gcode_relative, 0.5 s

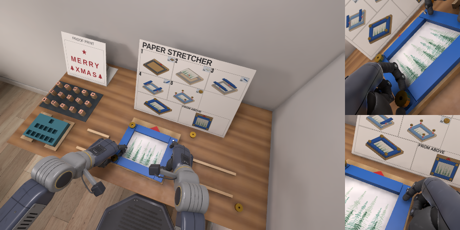R 406 -59 846, 1 43 -90, 100 -2 0, 50, tips 17 2 123, 15 90 124, 6 43 74, -10 40 66, -22 39 59. L 337 129 833, 0 0 -100, -97 25 0, 13, tips 9 -28 106, 27 -67 108, 7 -45 70, -10 -41 62, -22 -40 56. Base. Camera 261 -104 1470, 45 12 -88, 33 -94 4

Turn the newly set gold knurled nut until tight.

T1 G91 G1 X0.0 Y0.0 Z0.0 A0.0 B0.0 C0.0 S47.9
T1 M100 (thumb) 3.9 1.3 -0.3
T2 G91 G1 X0.0 Y0.0 Z0.0 A0.0 B0.0 C0.0 S0.0
T2 M100 (thumb) 4.2 -8.4 -0.8
T2 M100 (index) -2.7 9.8 -1.6
